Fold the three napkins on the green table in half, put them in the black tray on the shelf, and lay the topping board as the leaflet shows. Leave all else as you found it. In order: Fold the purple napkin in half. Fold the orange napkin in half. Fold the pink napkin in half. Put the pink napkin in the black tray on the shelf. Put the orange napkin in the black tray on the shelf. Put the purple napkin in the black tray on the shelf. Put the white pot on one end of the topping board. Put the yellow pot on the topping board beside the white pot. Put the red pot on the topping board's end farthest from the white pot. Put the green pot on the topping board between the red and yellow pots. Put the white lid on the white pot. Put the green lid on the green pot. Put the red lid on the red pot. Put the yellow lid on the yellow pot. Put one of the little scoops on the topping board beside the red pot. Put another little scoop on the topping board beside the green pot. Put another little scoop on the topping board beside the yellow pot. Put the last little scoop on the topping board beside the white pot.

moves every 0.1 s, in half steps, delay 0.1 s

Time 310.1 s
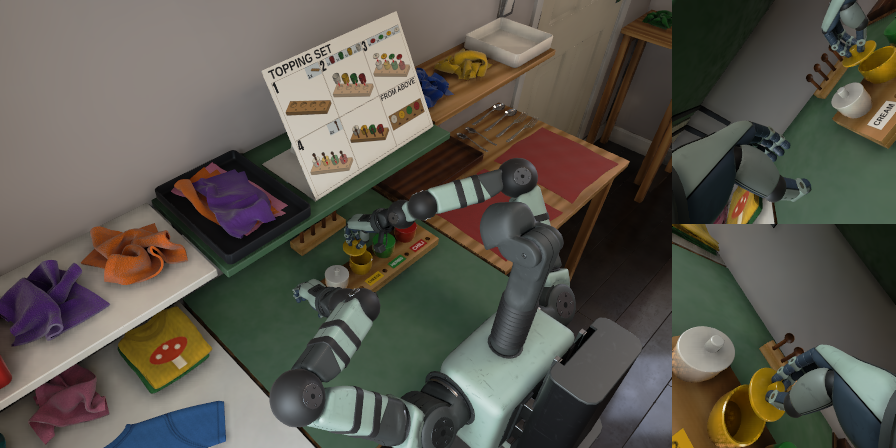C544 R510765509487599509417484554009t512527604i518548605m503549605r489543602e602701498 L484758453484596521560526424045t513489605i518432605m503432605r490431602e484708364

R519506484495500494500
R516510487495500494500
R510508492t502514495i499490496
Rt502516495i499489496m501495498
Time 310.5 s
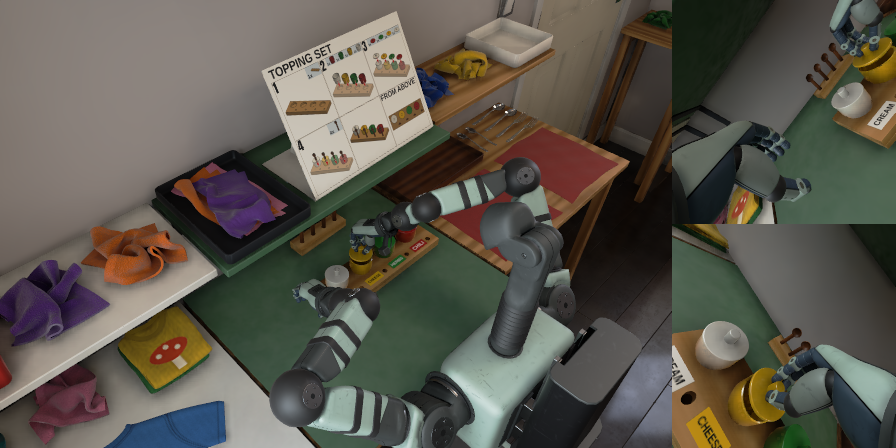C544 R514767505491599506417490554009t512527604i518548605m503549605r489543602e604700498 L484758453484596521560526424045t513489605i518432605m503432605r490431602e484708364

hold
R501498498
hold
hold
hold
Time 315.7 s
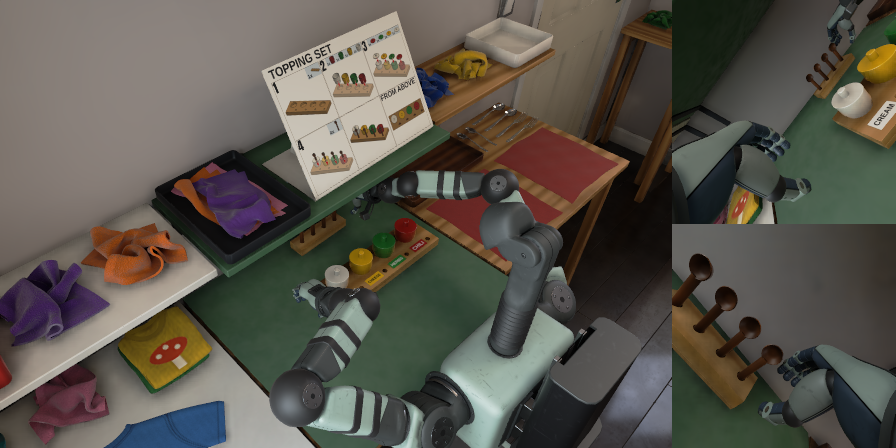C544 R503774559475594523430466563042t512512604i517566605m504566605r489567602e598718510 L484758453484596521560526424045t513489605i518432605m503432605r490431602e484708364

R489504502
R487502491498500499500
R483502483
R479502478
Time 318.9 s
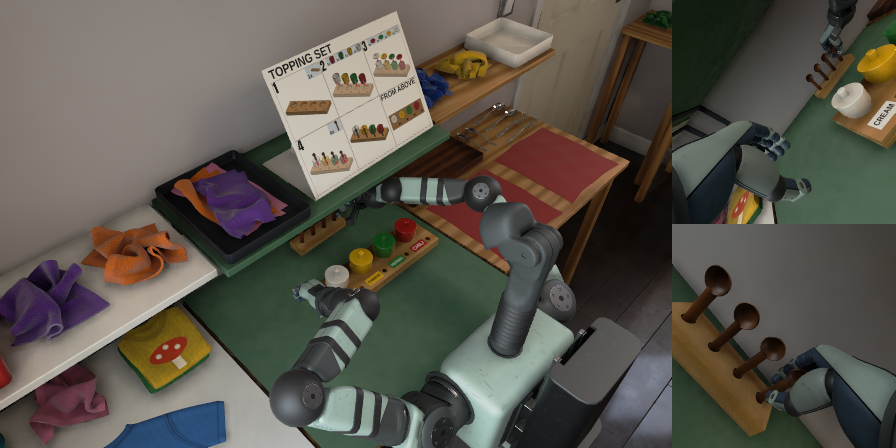C544 R495777555478595522430469564008t513527605i518547605m504547605r489542603e588721507 L484758453484596521560526424045t513489605i518432605m503432605r490431602e484708364

Rt501511497i499494498m500498499
Ri499493498m500496498r500499500
hold
hold
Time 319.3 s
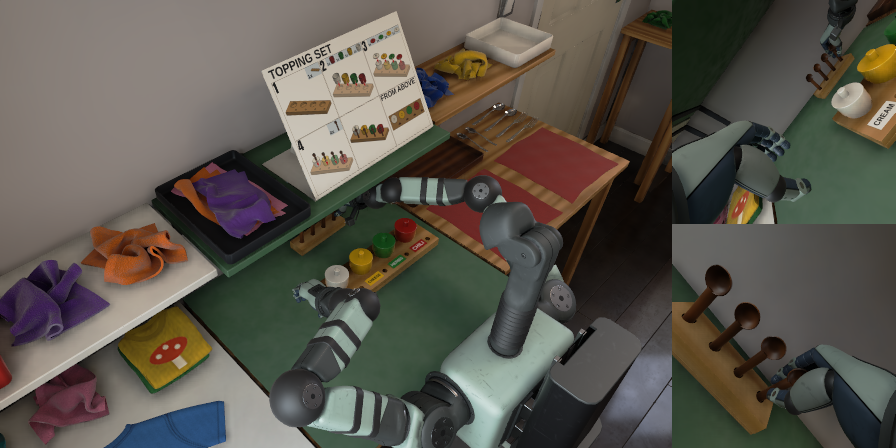C544 R495777555478595521430469564005t512530604i518547606m503548605r489542603e588721507 L484758453484596521560526424045t513489605i518432605m503432605r490431602e484708364

R501490498t501510497
R501482498
R501478498i499493497
R503480499t501511496
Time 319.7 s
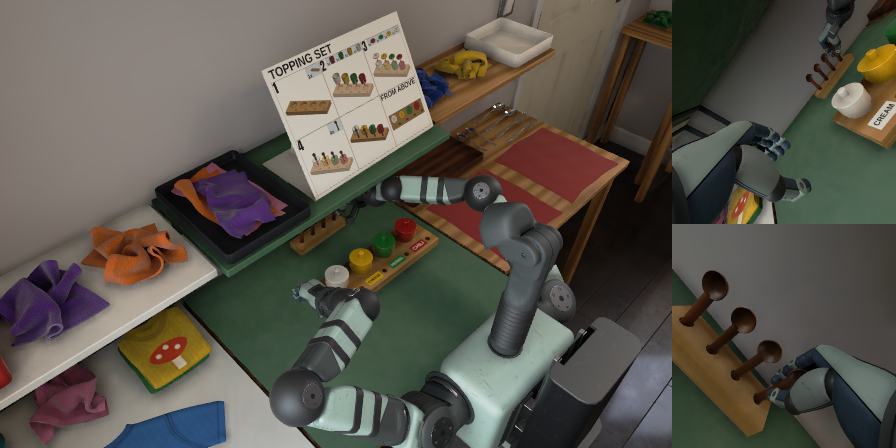C544 R495775555478595521430469564005t512530604i518546606m503548605r489541603e588720507 L484758453484596521560526424045t513489605i518432605m503432605r490431602e484708364

R503482499
R504484498t502512496
R515486493501500503500i500492497
R531486487504500505500m501495498e537492513
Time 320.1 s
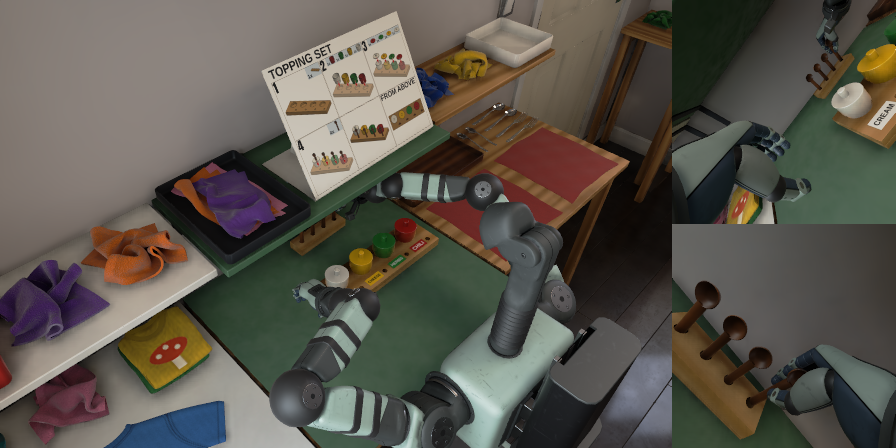C544 R495771554477595522430469564005t512530604i517546605m503548605r489541603e588718506 L484758453484596521560526424045t513489605i518432605m503432605r490431602e484708364

R547486481505500506500
R558488479504500505500
R562486484t501513496
R563482490i499492497m500495498
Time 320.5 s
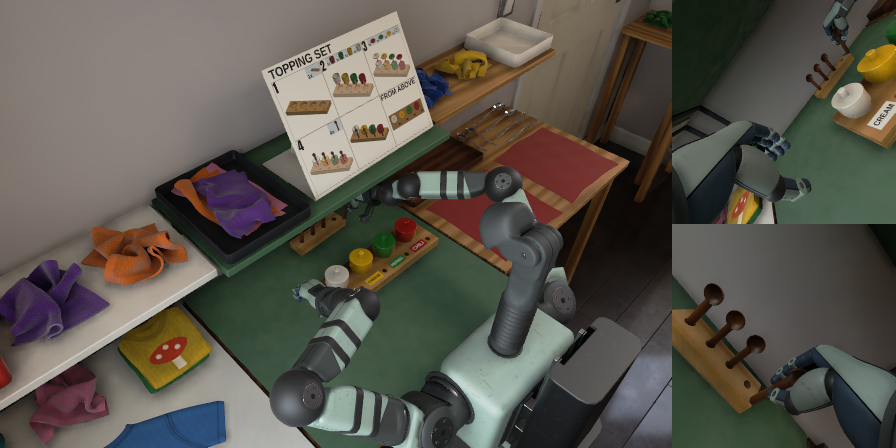C544 R505769551474593524431464563004t512530604i518546605m504548605r489541603e599715509 L485758453484596521560526424045t513489605i518432605m503432605r490431602e484708364

R567480495
R573478500
R575478501
R573478500
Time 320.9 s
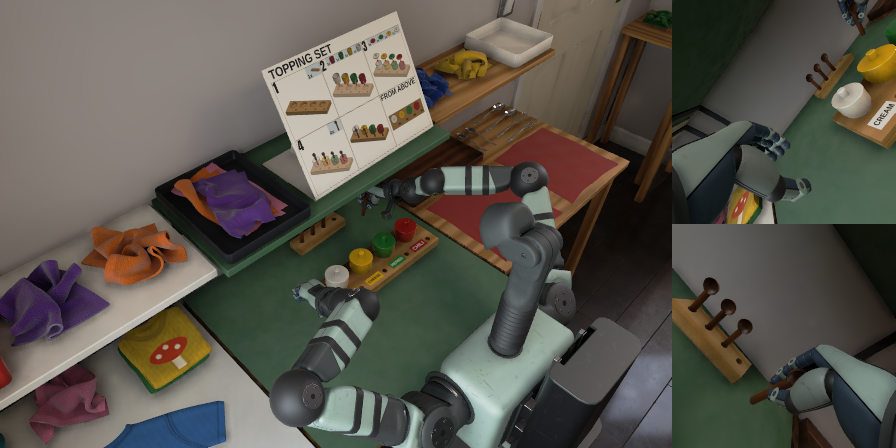C544 R520765551474593525432464563004t512530604i518546605m504548605r489541603e614712510 L484758453484597521560526424045t513489605i518432605m503432605r490431602e484708364

R572478498
R573478497498500499500
R571478496497500498500
R568482493498500496500e562514494
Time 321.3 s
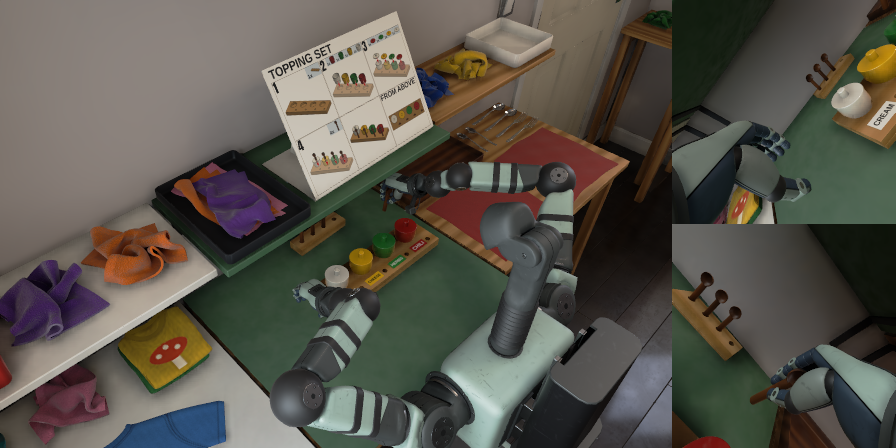C544 R535760551474594524431465564004t512530604i518546605m504548605r489541603e630712509 L485758453484597521560526424045t513489605i518432605m503432605r490431602e484708364

R564486488498500496500
R557490481
R552496468497500498500
R551504458e545526495
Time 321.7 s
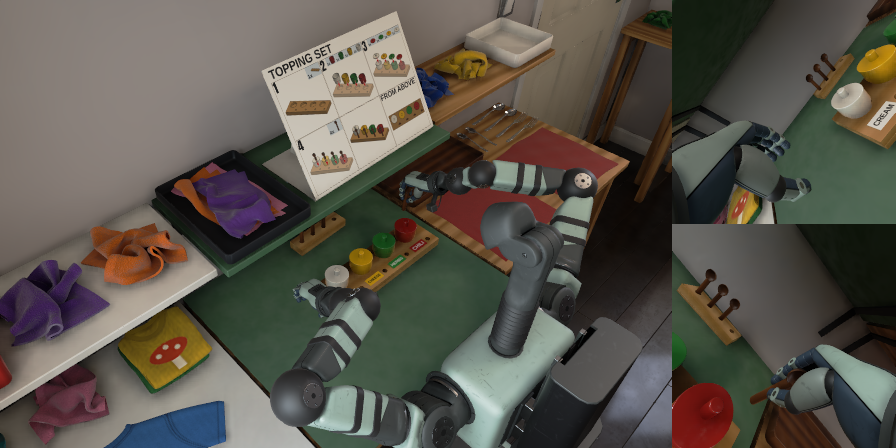C544 R548758548476594523431467564004t512530604i518546605m504548605r489541603e643715507 L485758453484597521560526424045t513489605i518432605m503432605r490431602e484708364

R549512454499500497500e545540502
R548516455499500497500e540550506
R540520460e532548507
R532522468498500499500e523540506
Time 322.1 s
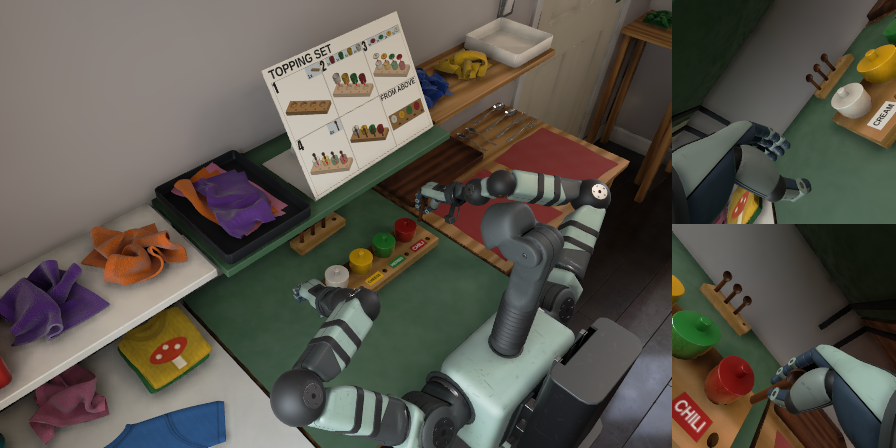C544 R559761538477595522430468564004t512530604i518546605m504548605r489541603e653723507 L485758453484597521560526424045t513489605i518432605m503432605r490431602e484708364

R521526476
R513528485
R507530490
R505530493
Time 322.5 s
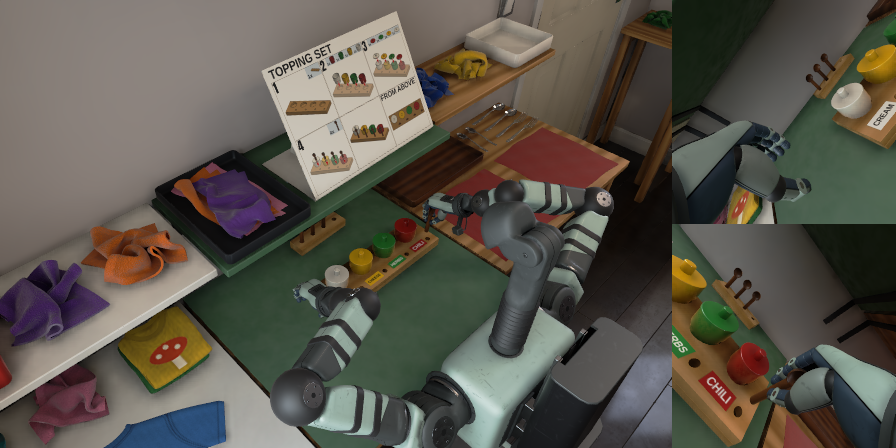C544 R563767534477595521430469565004t512530604i518546605m504548605r489541603e658730507 L485758453484597521560526424045t513489605i518432605m503432605r490431602e484708364

R503520495
hold
hold
Rt502513495
hold
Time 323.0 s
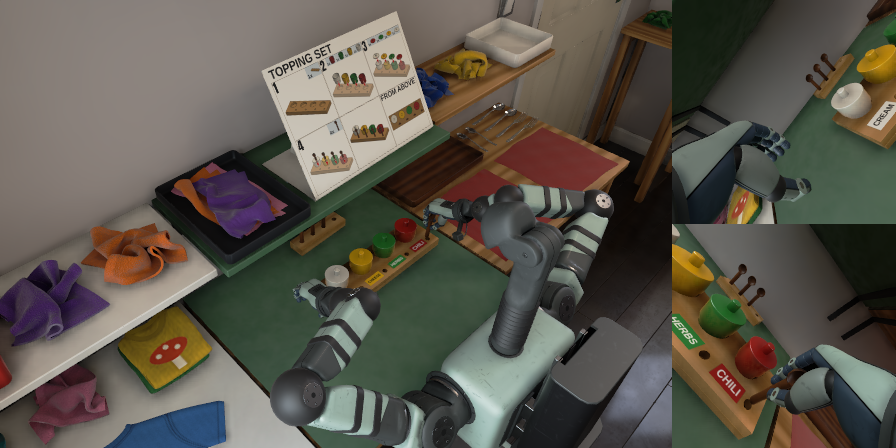C544 R563770534477595521430469565004t512530604i518546605m504548605r489541603e659733508 L485758453484597521560526424045t513489605i518432605m503432605r490431602e484708364

R500506500
R501512498
R501514498
R501512498
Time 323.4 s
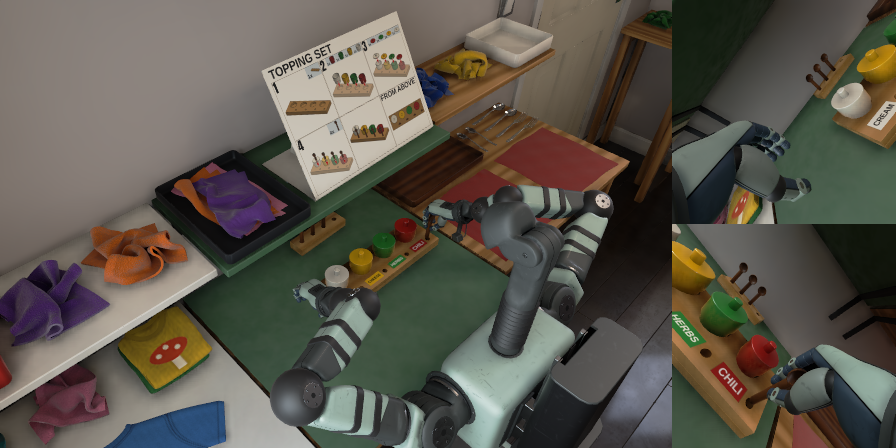C544 R563772534477595521430469565004t512530604i518546605m504548605r489541603e659733508 L485758453484596521560526424045t513489605i518432605m503432605r490431602e484708364

R503514499
R502516501t502511497m500494497
R502516501
hold
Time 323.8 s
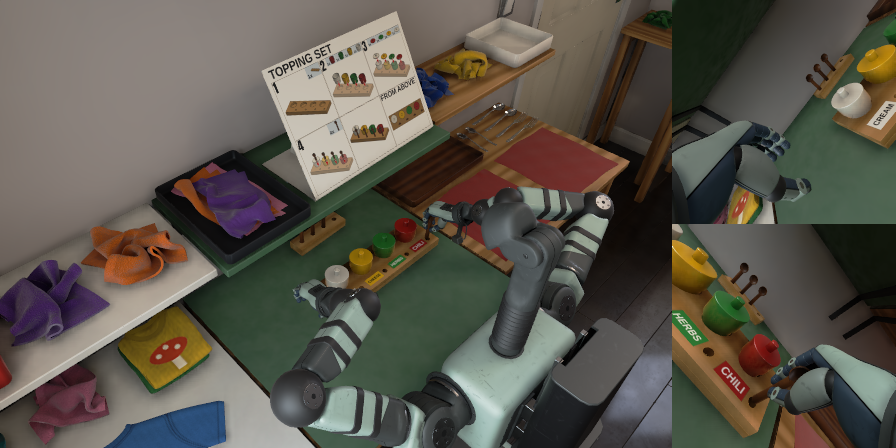C544 R563773534477595521430468564003t513532604i518546605m503548605r489541603e659734508 L485758452484596521560526424045t513489605i518432605m503432605r490431602e484708364

Rt499509497i499495498m501492496
Rt497508497i500495498m501491496r500499500
hold
hold
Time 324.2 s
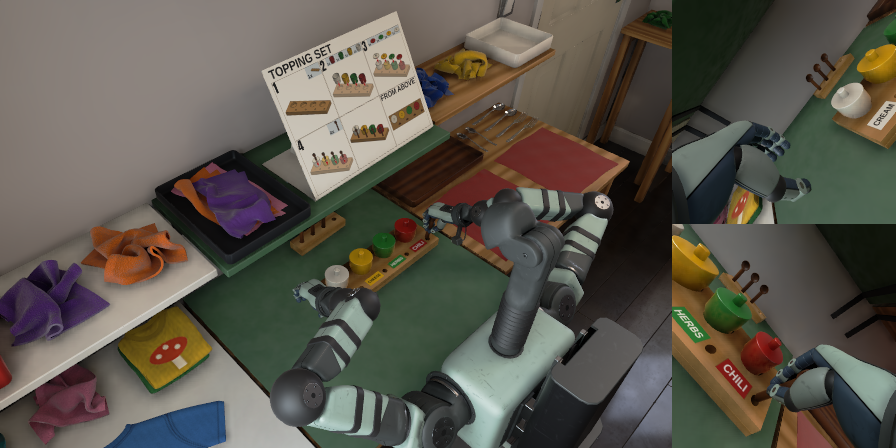C544 R563774534477595521430469564000t515533604i517542604m503548605r489541603e659734508 L485758453484596521560526424045t513489605i518432605m503432605r490431602e484708364

R500498500
R501492498
R501492498499500497500
R499494497498500496500t496510496
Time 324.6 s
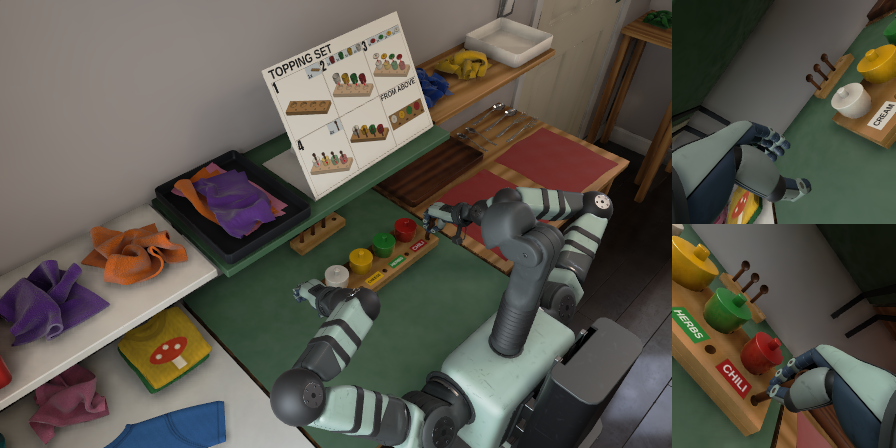C544 R563774534477595521430469564000t515533604i518541604m503548605r489541603e659734508 L485758453484597521560526424045t513489605i518432605m503432605r490431602e484708364

R497496498496500492500
R497498498494500488500
R495500497493500483500
R495498497491500482500
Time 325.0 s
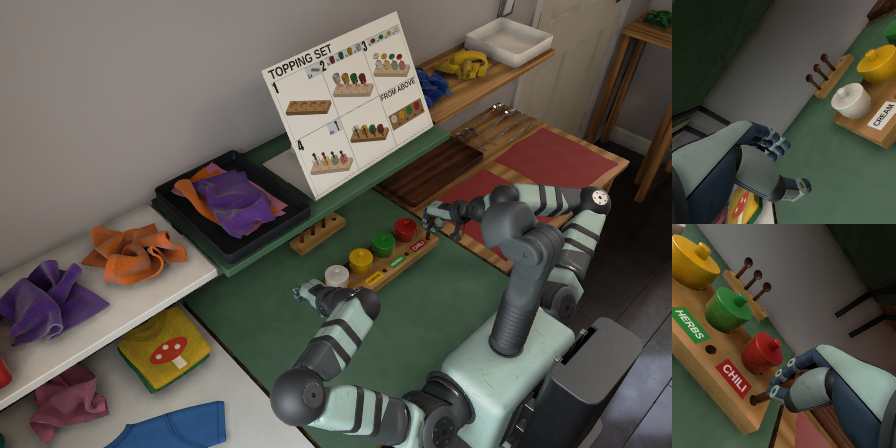C544 R563773534483597518428475565000t515532604i518541604m503548605r489540603e656730508 L485758453484596521560526424045t513489605i518432605m503432605r490431602e484708364

R496498495494500488500
R499498497t495510496
hold
R501498498
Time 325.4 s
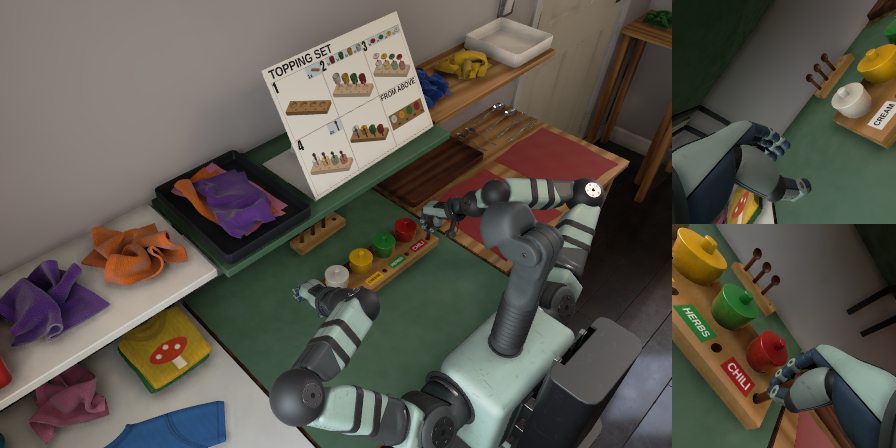C544 R562773533492599514427485566000t514532604i518541604m503548605r489540603e651724509 L484758453484596521560526424045t513489605i518432605m503432605r490431602e484708364

hold
R499500494
R497500493
hold
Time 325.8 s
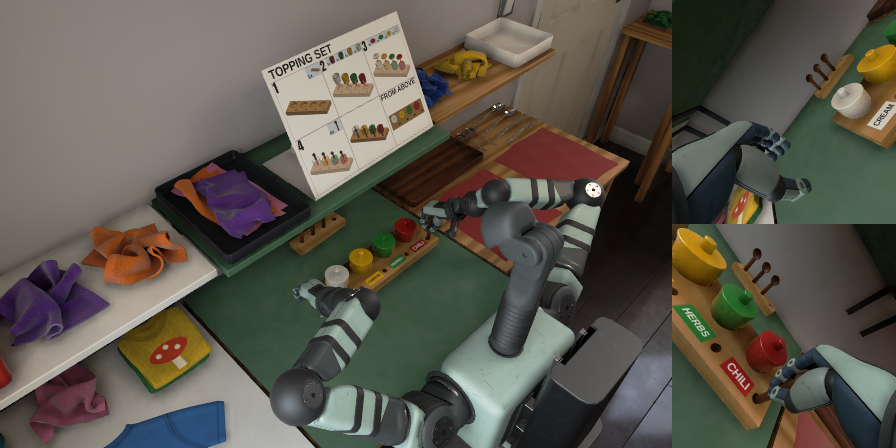C544 R562773533491599514427484566000t514532604i518541604m503548605r489540603e651724509 L485758453484596521560526424045t513489605i518432605m503432605r490431602e484708364

R499500497
hold
R501504498
R501506498
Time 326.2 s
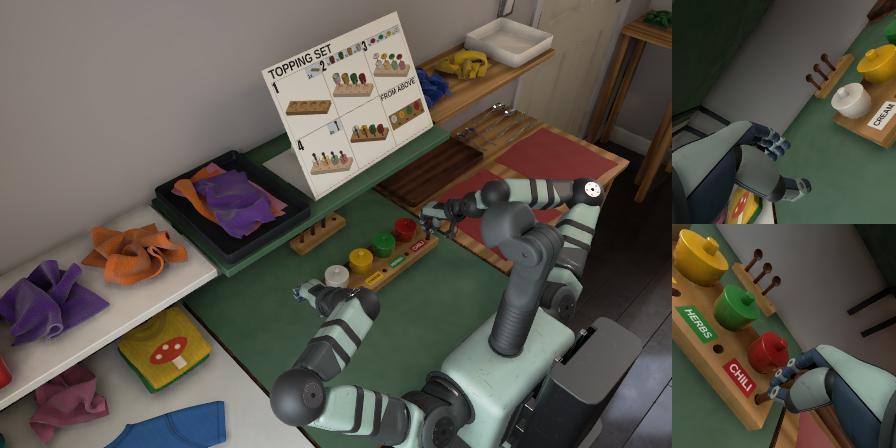C544 R562774533491599514427484566000t514532604i518541604m503548605r489540603e650724509 L485758453484596521560526424045t513489605i518432605m503432605r490431602e484708364

R501506498t495510496
hold
hold
hold
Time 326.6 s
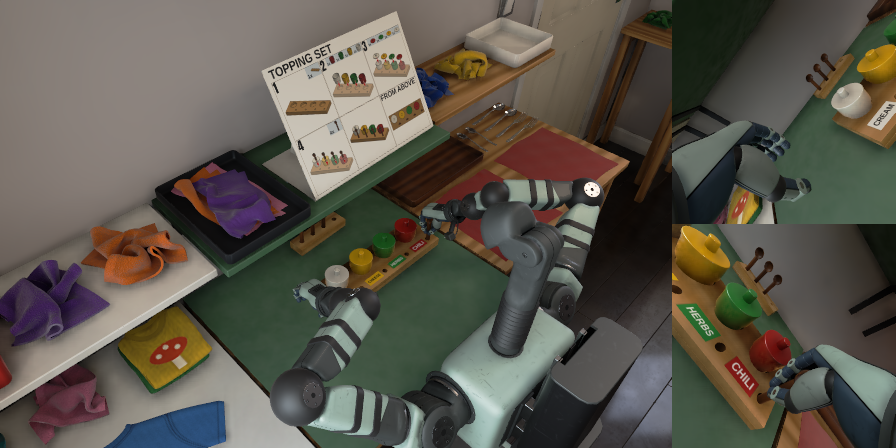C544 R562775533491599514427484566000t513532604i518540604m503548605r489540603e651724509 L485758453484596521560526424045t513489605i518432605m503432605r490431602e484708364

R501504498
R501508498
R499510497
R499508497
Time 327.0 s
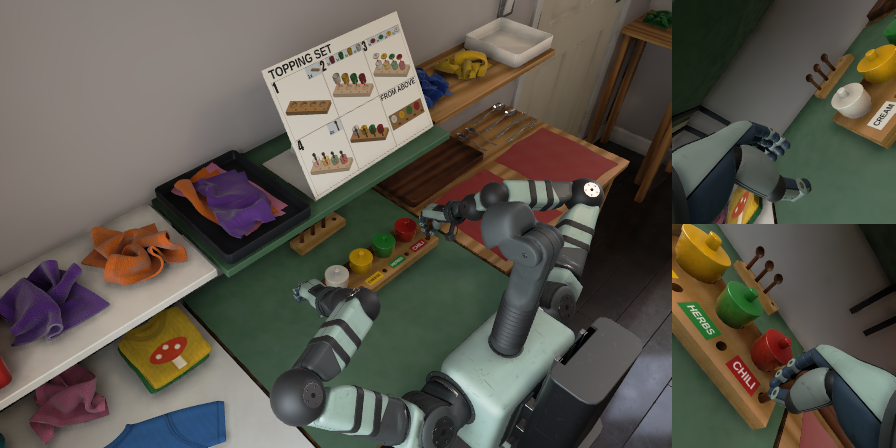C544 R562776533491599514427484566000t512532604i518540603m503548605r489540603e651725509 L485758453484596521560526424045t513489605i518432605m503432605r490431602e484708364

hold
R501500498
hold
hold
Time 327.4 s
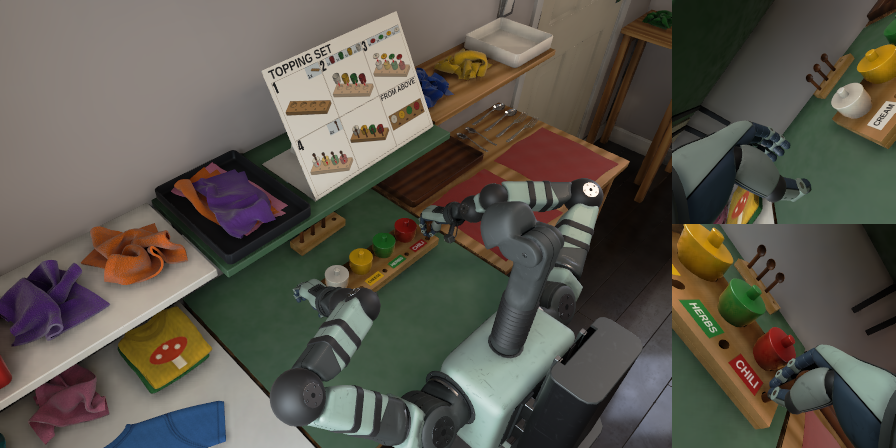C544 R562777533491599514427484566000t512531604i518540603m503548605r489540603e650725509 L485758453484596521560526424045t513489605i518432605m503432605r490431602e484708364

R504496498t498505498i500498499m501495498
Rt501500500i500501500m500499500
R504496498t500499500m500501500r500501500
hold
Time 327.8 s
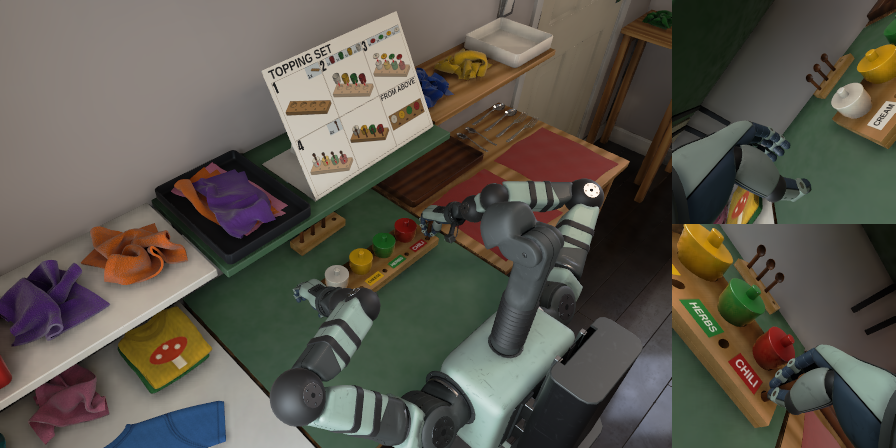C544 R562777533491599514427484566001t512530604i518540603m503549606r489540603e651725509 L485758453484596521560526424045t513489605i518432605m503432605r490431602e484708364

Ri500501500m500501499r500502500
Rt500499499i500502500m500501499r500502500
Rt500495500i500506501m500505500r500506500
Rt500492500i500511501m500506500r500510500
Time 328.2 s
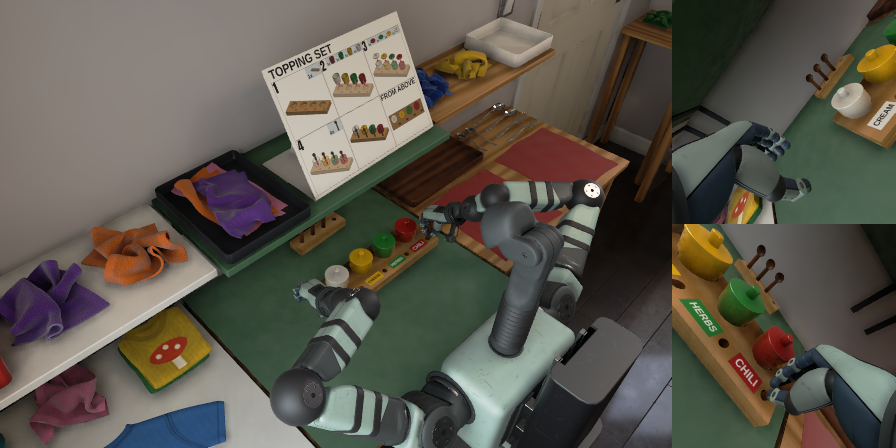C544 R562777533491599514427484566004t512529604i518541603m503551605r489542602e651725509 L485758453484596521560526424045t513489605i518432605m503432605r490431602e484708364

Rt500494501i500511502r500513500
Rt500498500i500508501m500502500
R501496498i500505501
R503492499t500497500i500505500m500503500r500505500
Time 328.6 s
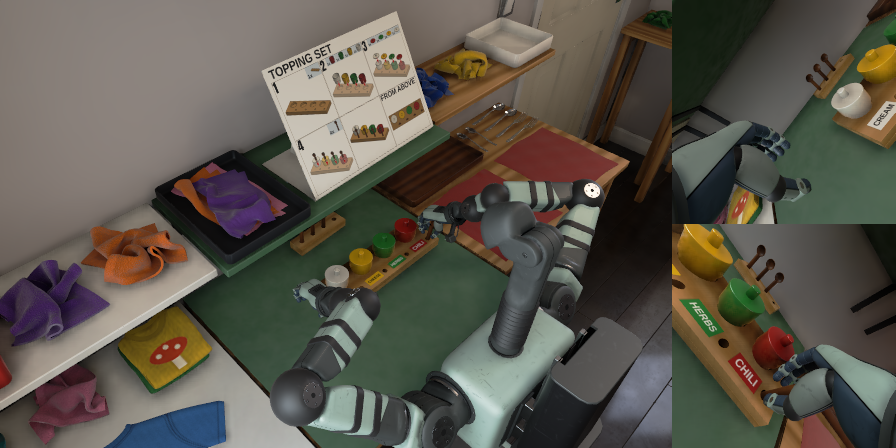C544 R562777533491599514427484566019t512523604i518553605m503556605r489555602e651725509 L485758453484596521560526424045t513489605i518432605m503432605r490431602e484708364

R503486499t500498500i500503500m500501500r500502500
R503480499t500495500i500505500m500504500r500504500
R503474499t500498500i500502500m500501500r500501500
R500470500502500501500t500495500i500505500m500504500r500504500
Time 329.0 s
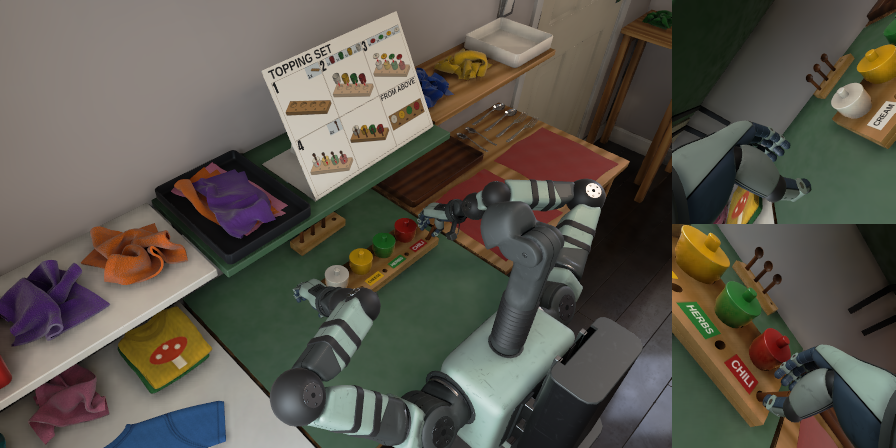C544 R563774533491599514427484566024t512521604i518558605m503558605r489559602e651725509 L485758453484596521560526424045t513489605i518432605m503432605r490431602e484708364

R500466500504500505500t500498500i500502500m500502500r500502500
R501458498503500509500t500495500i500505500m500505500r500505500
R501452498504500512500t500498500i500501500m500502500r500502500
R501448498505500513500t501496500i500504500m500504500r500504500
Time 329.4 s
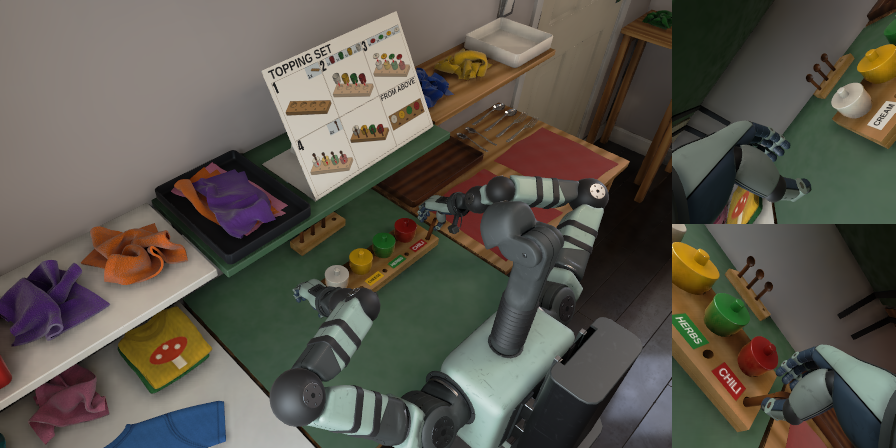C544 R563767533488598515427481566032t512517604i518562605m503562605r489562602e653724507 L485758453484597521560526424045t513489605i518432605m503432605r490431602e484708364

R501450498506500512500
R501468498504500508500
hold
hold
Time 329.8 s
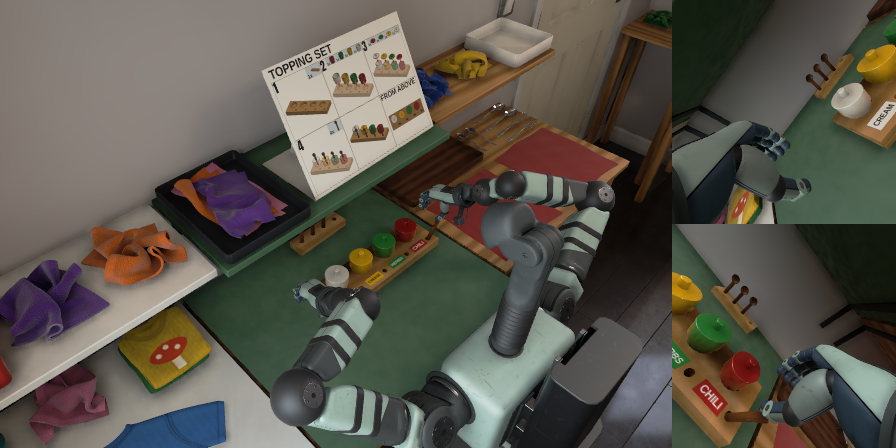C544 R563758533480596519429472565039t513514604i518565605m503565606r489566602e656724506 L485758453484596521560526424045t513489605i518432605m503432605r490431602e484708364

hold
hold
R512500496502486501500e518538505
R522500496502472504500e537572506
R526500498503466507500e540580501
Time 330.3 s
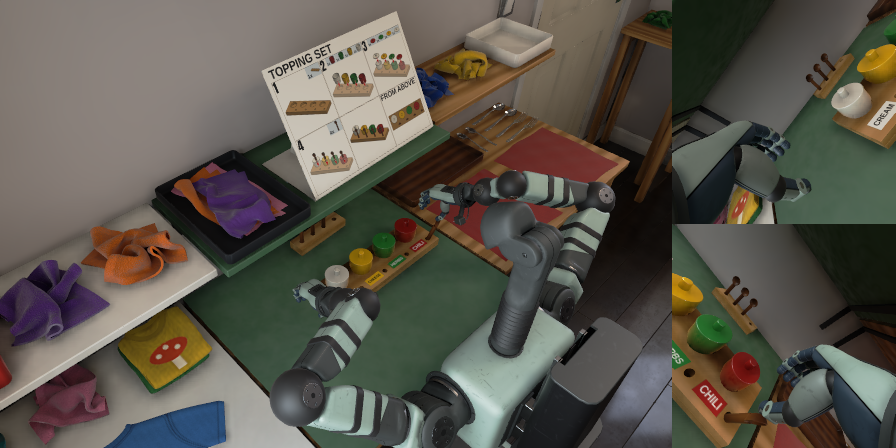C544 R563758533479596518427472562040t513513604i518566605m503566606r489566602e657727506 L484758453484597521560526424045t513489605i518432605m503432605r490431602e484708364

R523500499503466507500e532566496
R519500496504470505500
R517498497502472504500
R514500497502474504500
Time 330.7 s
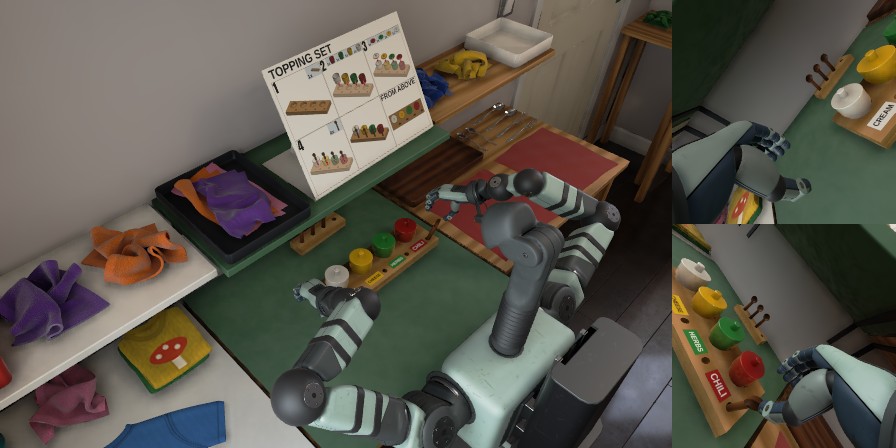C544 R568758533471595514415467542040t513513604i518566605m503566606r489566602e665741505 L485758453484596521560526424045t513489605i518432605m503432605r490431602e484708364

R512502496502476504500
R509504497501478503500
R507502497501480503500
R506502499502484501500
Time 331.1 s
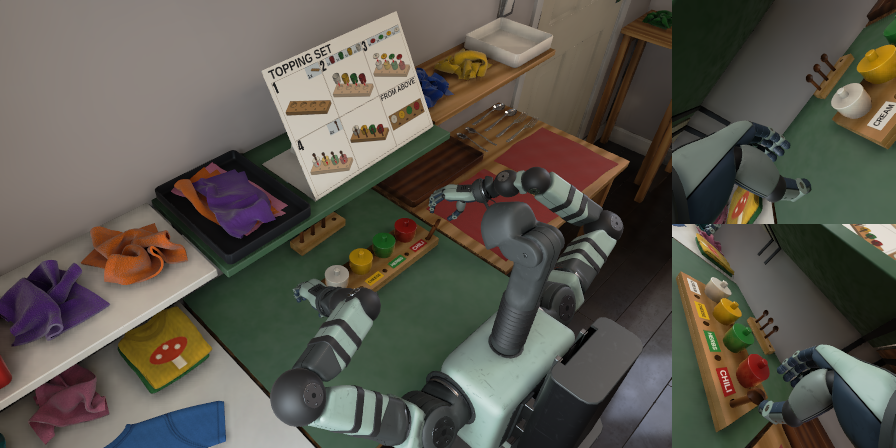C544 R570759532466594510410465526040t513513604i518566605m503566606r489566602e668747504 L485758453484596521560526424045t513489605i518432605m503432605r490431602e484708364

R504502498502488501500i500499500
R501508498500492500500
R498514499500494500500t500501500i499500500m501499500r500499500
R494520498500494500500i500499500
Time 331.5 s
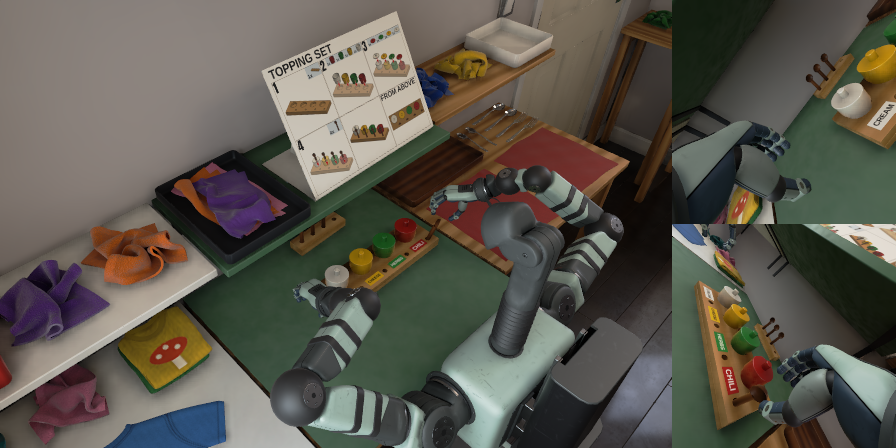C544 R571760533465593507408464517040t513513604i518565605m503566606r489566602e668748504 L485758453484596521560526424045t513489605i518432605m503432605r490431602e484708364

R492526497500494500500i500499500
R491534499500494500500t500504500i500498500m500499500
R488538499t500501500i500499500r500499500
R486540500500498500500t500503500i500498500m500498500
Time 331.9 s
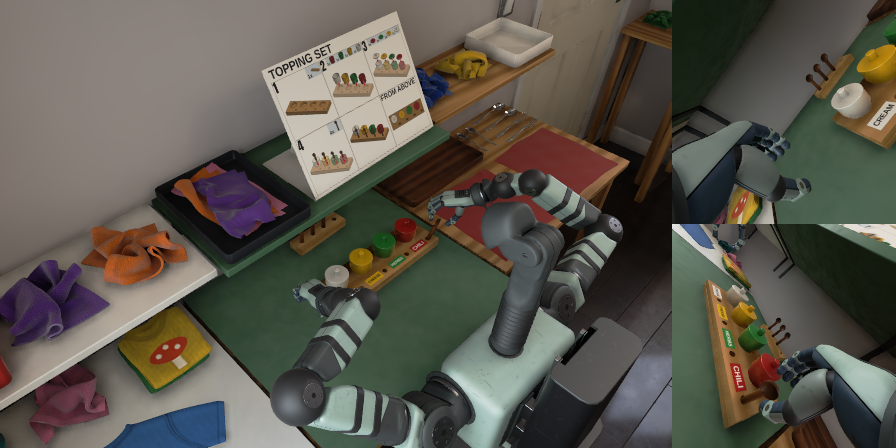C544 R569766533465593505407464512037t513515604i518564605m504565605r489565602e668750504 L485758453484596521560526424045t513489605i518432605m503432605r490431602e484708364

R487540498500498500500t500499500i500500501m500499500
R491524499i500501500
R497508498i500501500
hold
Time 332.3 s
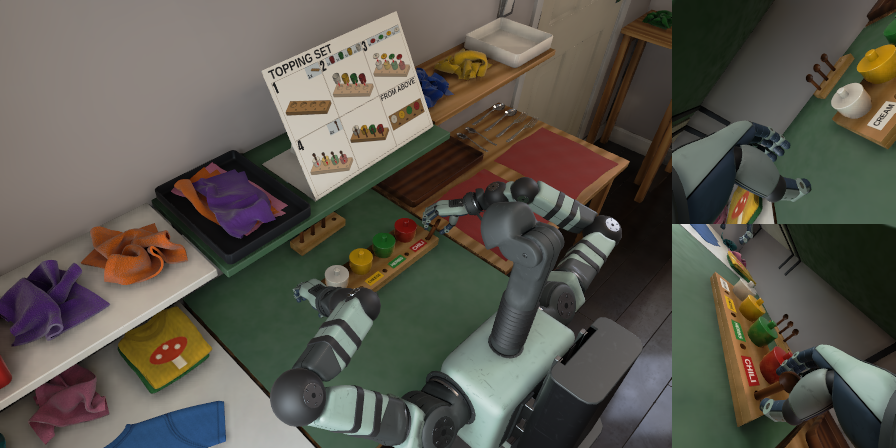C544 R567774533464593504407464511035t513516604i518564606m504563605r489565603e668751504 L485758453484597521560526424045t513489605i518432605m503432605r490431602e484708364

hold
Rt500501500i500498500m500498500r500497500
R498498499t500504500i500495500m500495500r500494500
Ri500495500m500495500
Rt500504500i500494500m500495500r500494500
Rt500504500i500494500m500495500r500494500
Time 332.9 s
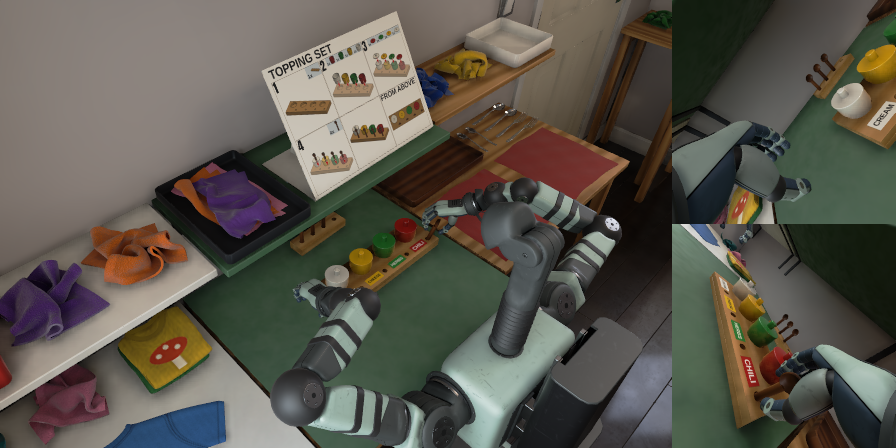C544 R566774533464593505407464511030t513518604i518560605m504559605r489560603e668751504 L485758453484596521560526424045t513489605i518432605m503432605r490431602e484708364

Ri500494500m500495500r500494500
Rt499503500i500494500m500494500r500494500
Rt499504500i500494500m500494500r500494500
Ri500494500m500494500r500494500
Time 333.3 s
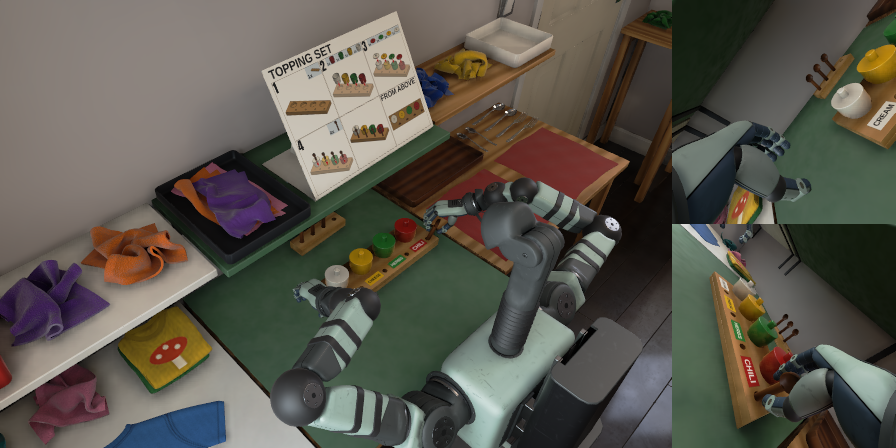C544 R566774533464593504407464511020t513521604i518553606m504553606r489553603e668751504 L485758453484596521560526424045t513489605i518432605m503432605r490431602e484708364

Rt500504500i500494499m500494499r500494499
Rt500504500i500494499m500494499r500494499
Rt500504500i500494500m500495500r500495500
Rt500505500m499500500
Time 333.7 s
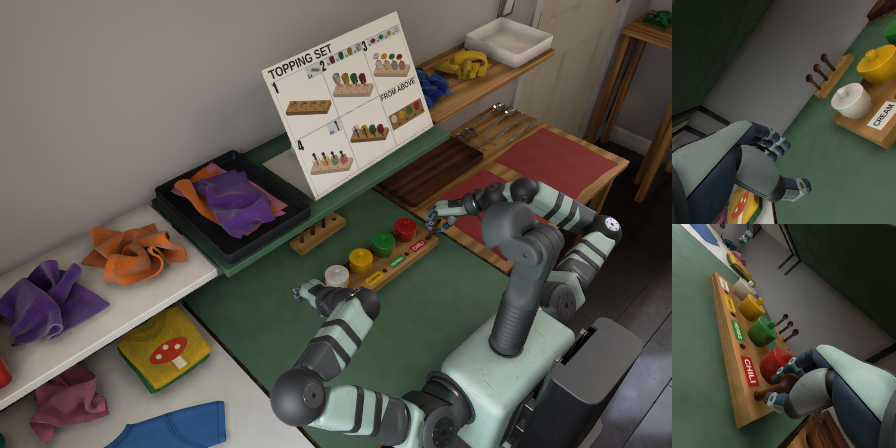C544 R566774533464593505407464511008t512525604i518546605m504546605r489545602e668751504 L485758453484596521560526424045t513489605i518432605m503432605r490431602e484708364

Rt501504499i500499499m500499499r500497500
R498498499499502497500t501509497i499497497m500498498
R497496498498504492500t501510497i499496497m500496498
R494496498498506489500t501509497
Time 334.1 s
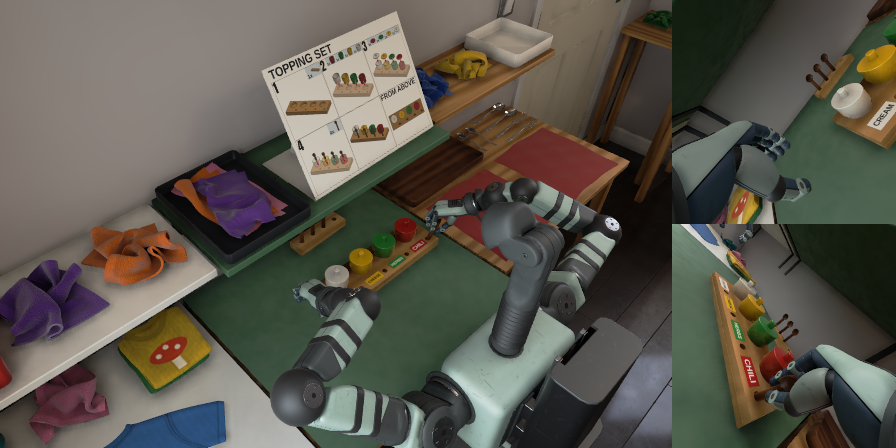C544 R566774533465594504407465512005t513527604i518544606m503546605r489541602e668750504 L485758453484596521560526424045t513489605i518432605m503432605r490431602e484708364

R494496498498506489500t500510497i500495498m501494498r500498500
R494496498497508491500m501494498
R494496498497510491500t500508498
R494496498497512491500
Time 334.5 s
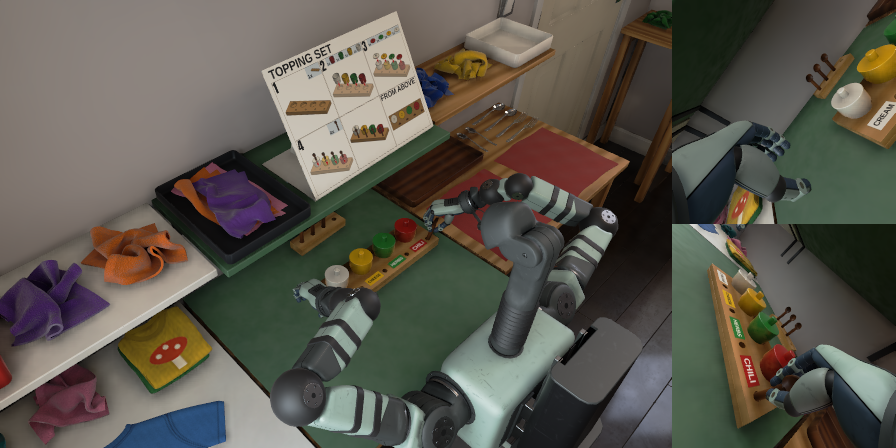C544 R565773533473596504405472517003t513529604i518543605m503546606r489540602e665745506 L485758453484596521560526424045t513489605i518432605m503432605r490431602e484708364

R494496498497514491500
R494498498497514491500
R494498498495514489500
R496498499495516489500
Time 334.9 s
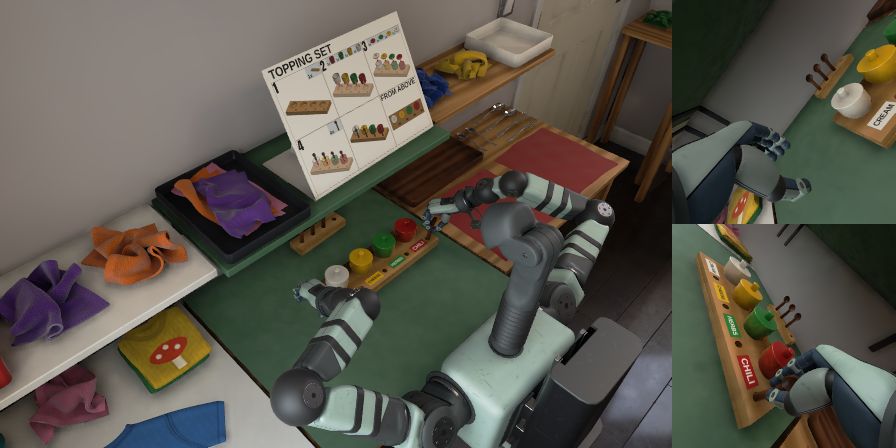C544 R564773533480598504406480527003t513528604i518543605m503546606r489539602e661740508 L485758453484596521560526424045t513489605i518432605m503432605r490431602e484708364

R494498501495516489500
R496498499495516489500
R496498499495518489500
R496498499495518489500
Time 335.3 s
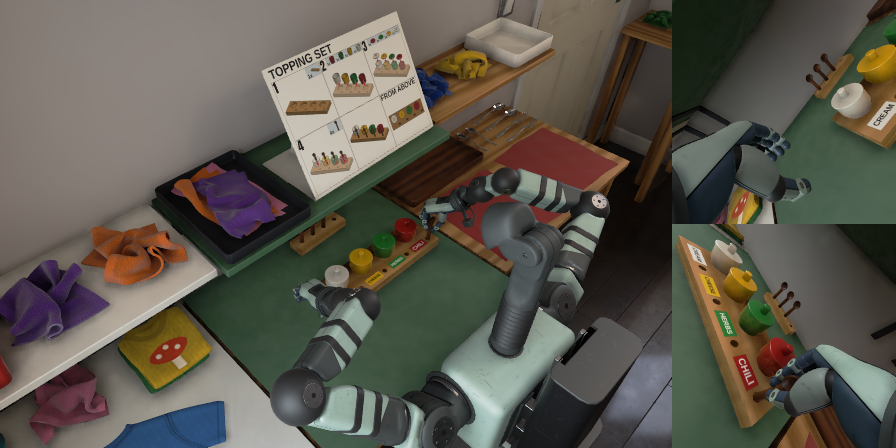C544 R563773534488599502408489539003t513528604i518543605m503546606r489539602e657734509 L485758453484596521560526424045t513489605i518432605m503432605r490431602e484708364

R496498502496518492500
R497498501496514495500
Rt499509497i499497499m500494497
hold
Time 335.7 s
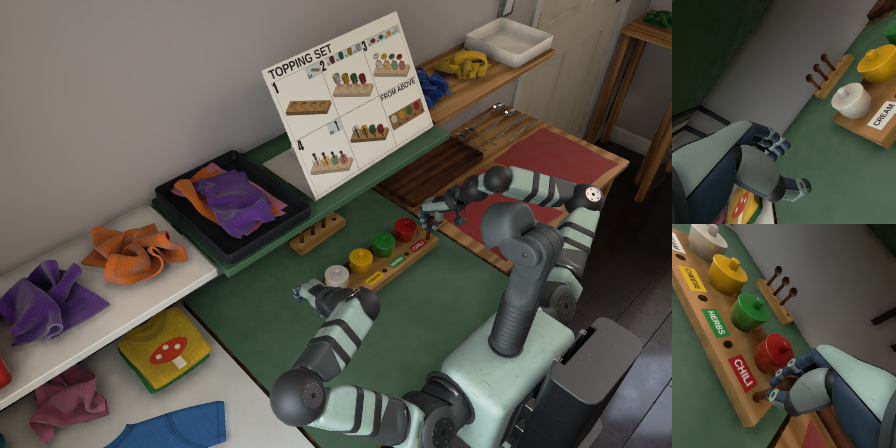C544 R562773534494600499414495550003t513528604i518542605m503546606r489539602e652729510 L485758453484596521560526424045t513489605i518432605m503432605r490431602e484708364

hold
R501500498
R499502497
hold
